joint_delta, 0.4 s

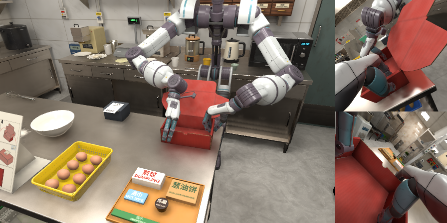R joints 76 35 -77 96 19 -67 55, 797 -95 844, 17 -19 -97, 97 19 13, 108, tips 30 -6 153, 30 123 155, 6 122 155. L joints 62 34 -44 84 87 -74 -59, 716 114 859, 0 -10 -100, -3 99 -10, 3, tips 22 -48 152, 29 -72 156, 4 -72 155. Torso joints 505. Base. Camera 1638 207 1464, -82 -30 -49, -33 94 -2

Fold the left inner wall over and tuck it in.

R496514494498487529487499t473500498i500498500m500501500 L501503500499497497500497t503475489i499523491m501511495 B500500500
